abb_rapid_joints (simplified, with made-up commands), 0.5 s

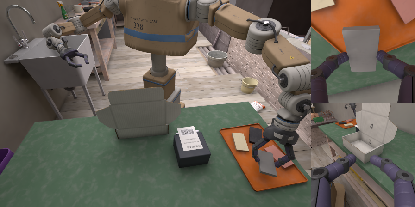R joints 42 58 -35 90 -61 43 127, 406 -216 248, 10 96 -25, 99 -11 -1, 22, tips 0 -20 146, 0 19 147. L joints 77 62 -96 34 -56 16 -12, 420 678 68, 30 5 -95, -17 99 0, 44, tips 0 29 146, 0 -31 146. Torso joints 537. Base. Camera 855 500 615, -63 -41 -66, -50 86 -5
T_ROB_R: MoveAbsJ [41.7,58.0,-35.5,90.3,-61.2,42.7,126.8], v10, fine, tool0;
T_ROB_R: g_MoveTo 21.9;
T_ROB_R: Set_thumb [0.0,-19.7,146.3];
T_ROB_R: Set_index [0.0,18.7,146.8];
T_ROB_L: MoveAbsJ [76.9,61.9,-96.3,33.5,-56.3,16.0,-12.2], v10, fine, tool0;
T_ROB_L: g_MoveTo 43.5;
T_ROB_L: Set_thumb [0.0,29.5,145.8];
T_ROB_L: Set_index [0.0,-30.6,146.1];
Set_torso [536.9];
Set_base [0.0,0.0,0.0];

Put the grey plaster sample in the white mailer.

T_ROB_R: MoveAbsJ [41.8,57.9,-35.6,90.2,-61.2,42.7,126.8], v10, fine, tool0;
T_ROB_R: Set_thumb [0.0,-20.0,145.6];
T_ROB_R: Set_index [0.0,19.1,146.9];
T_ROB_L: MoveAbsJ [78.5,79.4,-84.7,84.0,-65.8,-7.0,16.7], v500, fine, tool0;
T_ROB_L: g_MoveTo 28.9;
T_ROB_L: Set_thumb [0.0,18.6,143.0];
T_ROB_L: Set_index [0.0,-14.4,142.3];
Set_base [-0.1,0.2,0.0];
